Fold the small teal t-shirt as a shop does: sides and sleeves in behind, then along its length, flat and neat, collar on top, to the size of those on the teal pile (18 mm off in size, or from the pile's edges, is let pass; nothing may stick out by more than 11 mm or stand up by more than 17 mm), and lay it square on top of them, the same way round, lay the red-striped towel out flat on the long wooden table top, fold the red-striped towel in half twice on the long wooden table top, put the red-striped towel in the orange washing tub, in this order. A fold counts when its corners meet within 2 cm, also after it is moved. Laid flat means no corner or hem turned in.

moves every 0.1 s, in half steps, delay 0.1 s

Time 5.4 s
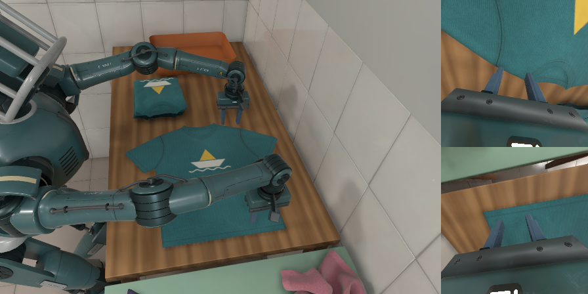C545 R548709387499600500403499477046e480646356 L528708494500600500401500486046e453648497

R506504501 L502504501
hold
hold
R496508499 L496508499
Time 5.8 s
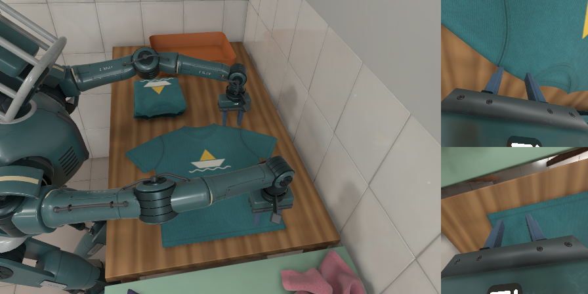C545 R550710388500600500402500481046e480648359 L529710495500600500402500481046e454651495

R493516497 L491514498
R491522498 L489518496
R489524498e501508477 L487518497e490502525
R489522496 L487518497
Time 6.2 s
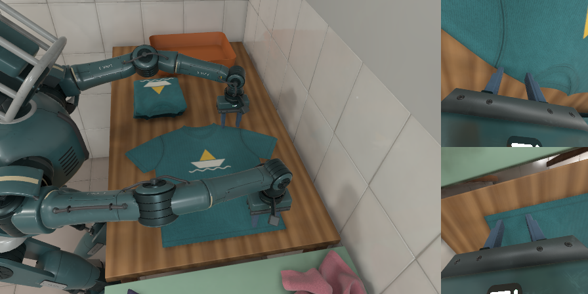C545 R548713387500600500402500481046e480648357 L528713494500600500402500481046e453650498

R491518498 L489516496
R496510499502500500500 L493510497
L498504500500500498500
hold
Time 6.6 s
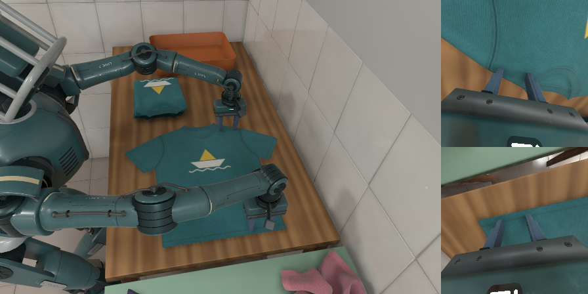C545 R547717387500600500402500481046e480649353 L526716494500600500402500481046e452650502

L500500500500500500500
R500500500
R500502500 L500502500
R500506500 L500504500
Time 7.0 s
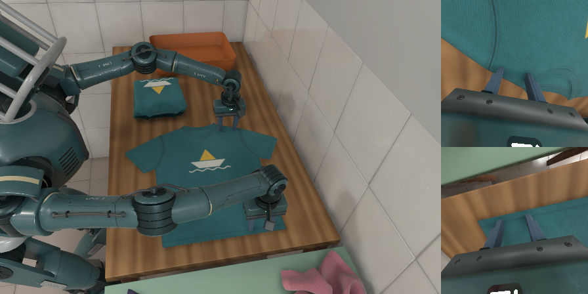C545 R547717387500600501402500481046e480649353 L526716494500600500402500482046e452650502

R500508500 L500508500
R500508500 L500508500
R500508500 L500508500
R500508500
